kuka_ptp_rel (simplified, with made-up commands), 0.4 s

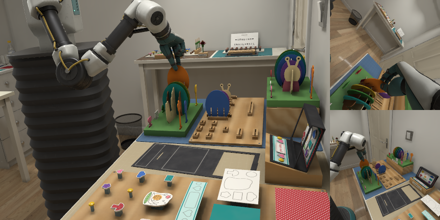R joints 16 24 120 58 -97 -52, 453 -215 179, 26 -2 -97, 26 96 5, 0, tips 15 42 124, 23 55 125, 6 54 125, -10 43 56, -22 42 51. Torso joints 456. Base. Camera 445 -1313 383, -4 95 -31, 100 1 -9

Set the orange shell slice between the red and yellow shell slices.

PTP_REL {A1 -0.29, A2 -0.35, A3 -0.24, A4 -0.43, A5 0.22, A6 -0.48}
